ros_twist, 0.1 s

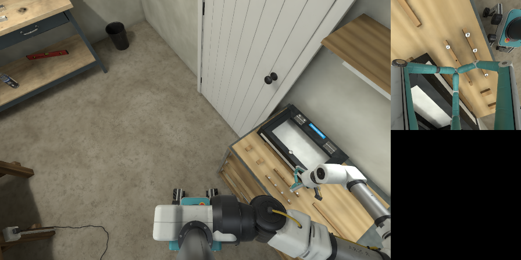R 183 -534 901, 0 1 -100, 42 91 1, 6, tips 0 -9 166, 9 6 167, -7 4 167. Base. Camera 34 -12 1950, 40 1 -92, 1 -100 -1

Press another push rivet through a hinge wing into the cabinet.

twist: {linear: {x: 0.117, y: -0.120, z: 0.103}, angular: {x: -0.02, y: -0.01, z: -0.58}}
gripper: {position: 0.000}
thumb: {thumb_x: 0.000, thumb_y: 0.000, thumb_z: 0.000}
index: {index_x: 0.000, index_y: 0.000, index_z: 0.000}
middle: {middle_x: 0.000, middle_y: 0.000, middle_z: 0.000}
cmd_vel: {linear: {x: 0.000, y: 0.000}, angular: {z: 0.00}}
